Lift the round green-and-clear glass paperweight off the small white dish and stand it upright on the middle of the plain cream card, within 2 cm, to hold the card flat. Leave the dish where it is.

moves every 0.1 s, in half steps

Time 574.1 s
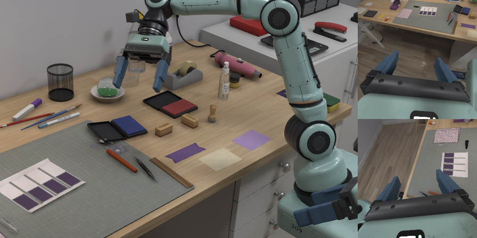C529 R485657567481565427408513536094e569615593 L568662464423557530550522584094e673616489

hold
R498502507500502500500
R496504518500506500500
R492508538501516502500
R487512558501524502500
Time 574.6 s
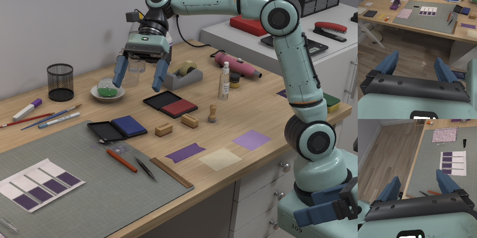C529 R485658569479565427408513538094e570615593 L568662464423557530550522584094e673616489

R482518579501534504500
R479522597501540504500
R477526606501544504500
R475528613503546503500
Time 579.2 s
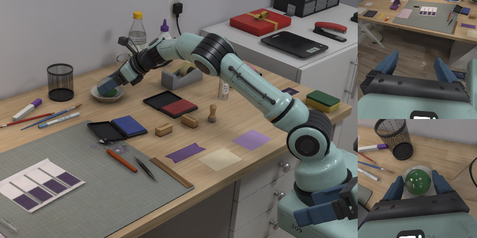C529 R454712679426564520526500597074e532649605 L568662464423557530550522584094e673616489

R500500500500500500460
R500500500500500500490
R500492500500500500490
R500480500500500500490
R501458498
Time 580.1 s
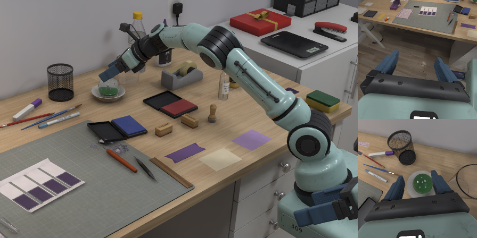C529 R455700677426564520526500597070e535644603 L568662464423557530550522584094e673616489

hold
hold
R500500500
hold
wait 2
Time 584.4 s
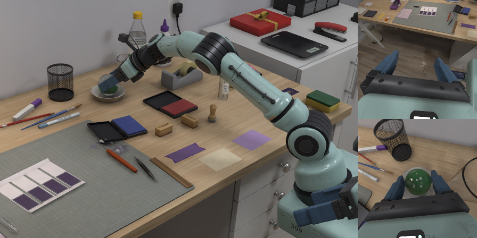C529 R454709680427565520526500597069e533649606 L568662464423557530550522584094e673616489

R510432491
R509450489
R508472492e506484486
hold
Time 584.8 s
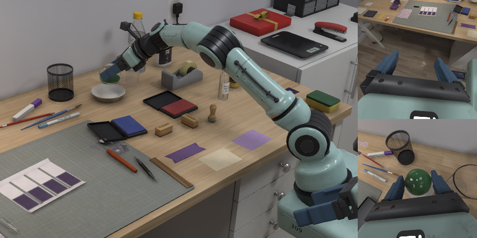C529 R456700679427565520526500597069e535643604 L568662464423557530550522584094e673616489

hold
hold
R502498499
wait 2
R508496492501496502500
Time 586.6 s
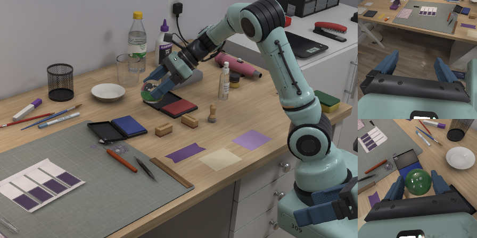C529 R490696643427565478470499595069e561620596 L568662464423557530550522584094e673616489

R595498401499454498500
R595500401500454500500
R595500401498454501500
R595502401498454501500
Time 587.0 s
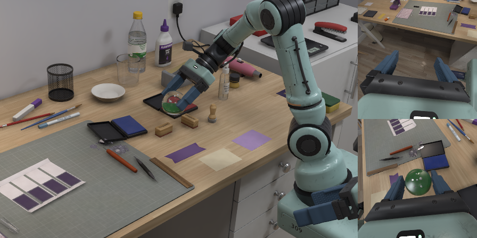C529 R509696624437565457443499582069e571615593 L568662464423557530550522584094e673616489

R595504401498456499500
R596508403499454498500
R596514403500456500500
R595526406500460500500
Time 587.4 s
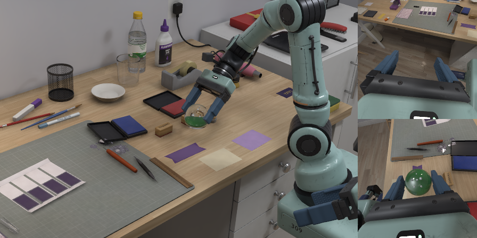C529 R526698607451565442423499564069e582611590 L568662464423557530550522584094e673616489

R588540412500466500500
R570556431499476498500
R549568451499486498500
R528564474
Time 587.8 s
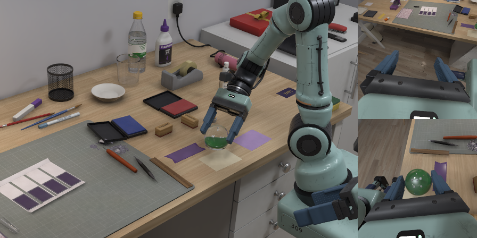C529 R539707594460565435414499551069e585611590 L568662464423557530550522584094e673616489

R513552488
R505534496
R502524499
hold
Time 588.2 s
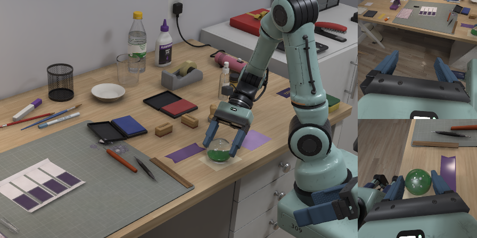C529 R540714592461565435414499551069e577613593 L568662464423557530550522584094e673616489

hold
hold
R502506499500498500525
hold
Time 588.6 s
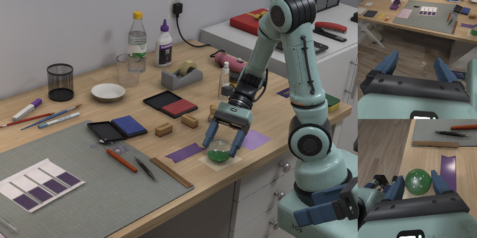C529 R540714592461565434414500551069e576613593 L568662464423557530550522584094e673616489

hold
hold
R500498500
R501488504
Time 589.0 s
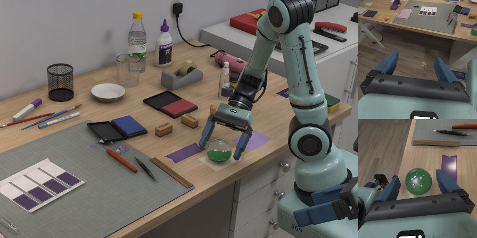C529 R540715592462565434413500550094e575614593 L568662464423557530550522584094e673616489

R505474509
R511450518499500502500
R516430527
R523414537497500503500
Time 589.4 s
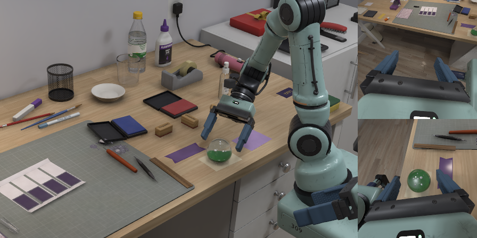C529 R542708595461564434413499550094e583611591 L568662464423557530550522584094e673616489

R527408545496500501500
R529410546494500502500
R527418545
R522436535496500501500
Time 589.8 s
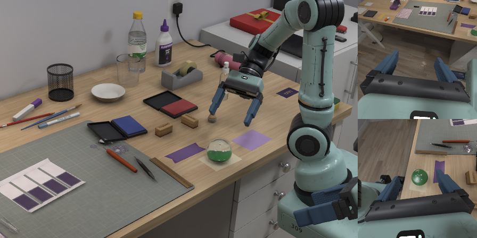C529 R547692603460562432414499550094e592610587 L568662464423557530550522584094e673616489

R516456527496500501500
R508478514
hold
hold
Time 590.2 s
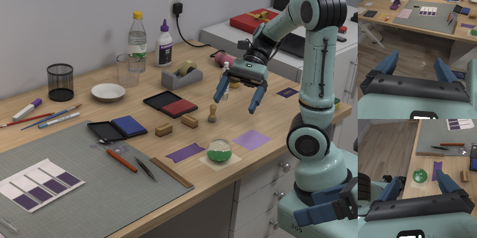C529 R549686606460561431414500550094e593610587 L568662464423557530550522584094e673616489

R500500500
hold
hold
hold
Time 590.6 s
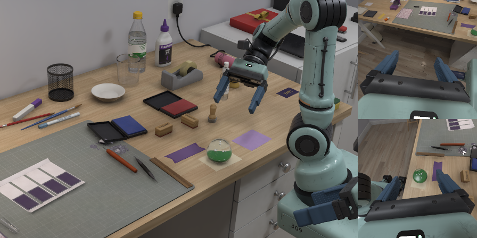C529 R549686606460561431414500550094e593610587 L568662464423557530550522584094e673616489

hold
hold
hold
hold
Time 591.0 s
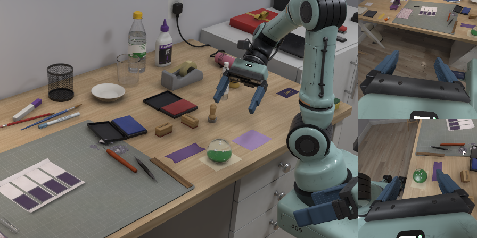C529 R549686606460561431414500550094e593610587 L568662464423557530550522584094e673616489

done
